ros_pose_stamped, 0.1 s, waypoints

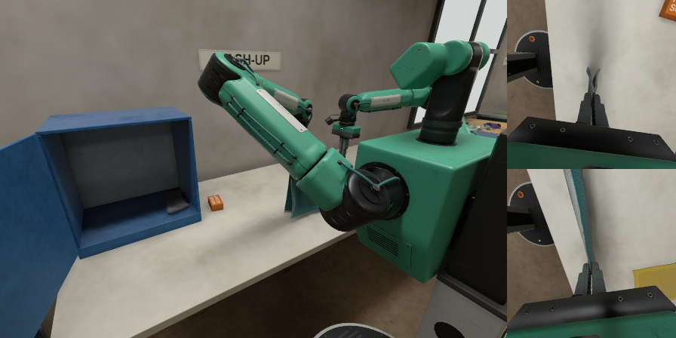R 466 -191 269, 0 0 -100, 100 -2 0, 4. L 470 72 268, 0 1 -100, 99 -10 0, 4. Base. Camera -207 656 607, 80 -47 -38, -50 -86 0
right_pose: {position: {x: 0.4659, y: -0.1912, z: 0.2690}, orientation: {x: -0.715, y: -0.699, z: -0.001, w: 0.000}}
right_gripper: {position: 0.0039}
left_pose: {position: {x: 0.4701, y: 0.0717, z: 0.2684}, orientation: {x: -0.742, y: -0.671, z: -0.003, w: 0.002}}
left_gripper: {position: 0.0039}
base: {forward: 0.0000, left: 0.0000, turn_left: 0.000}

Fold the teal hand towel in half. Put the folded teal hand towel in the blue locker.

right_pose: {position: {x: 0.4911, y: -0.1909, z: 0.2543}, orientation: {x: -0.715, y: -0.699, z: 0.001, w: 0.000}}
right_gripper: {position: 0.0018}
left_pose: {position: {x: 0.4942, y: 0.0716, z: 0.2544}, orientation: {x: -0.743, y: -0.670, z: -0.003, w: 0.002}}
left_gripper: {position: 0.0023}
